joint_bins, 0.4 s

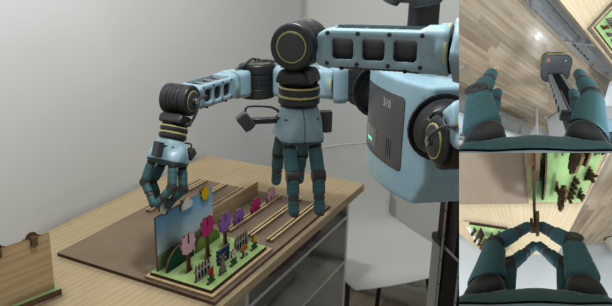R joints 88 35 -87 88 -92 69 92, 569 -74 179, 23 30 -93, -79 62 0, 6, tips 19 -12 130, 19 10 130, -19 6 130, -19 -3 130. L joints 0 124 20 119 -51 89 -56, 363 306 335, 0 0 -100, 0 -100 0, 112, tips 19 66 131, 19 -66 131, -19 -66 131, -19 66 131. Torso joints 746. Base. Camera 569 1188 676, -11 -95 -30, -99 12 -1

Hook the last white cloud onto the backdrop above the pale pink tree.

128 129 128 128 128 128 127 0 128 128 128 128 128 127 128 128 128 128 128 128 128 128 128 128 128 128 128 255 128 128 128 128 128 128 128 128 128 128 128 128 128 128 128 128
